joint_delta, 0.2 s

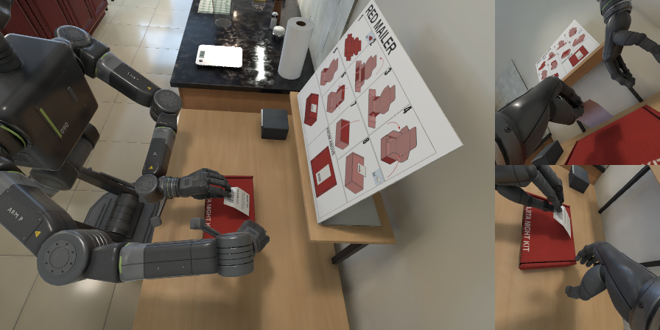R joints 85 33 -65 44 94 -83 -54, 626 -288 962, -8 -12 -99, 44 89 -15, 60, tips 15 9 124, 21 84 126, 4 84 125, -13 85 122, -27 87 109. L joints 67 -11 -94 75 -31 -96 93, 563 -143 977, 86 13 -50, -50 -4 -87, 0, tips 15 -41 123, 20 -51 125, 5 -52 125, -12 -47 121, -27 -50 110. Torso joints 281. Base. Camera 609 -492 1647, 1 57 -82, 99 9 7

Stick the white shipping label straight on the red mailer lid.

R515472486466488482458500t500500500i500500500m500500500r500500500l500500500 L472463528453462523485500t501489496i500509497m500503499r500501500l500500500 B500500500
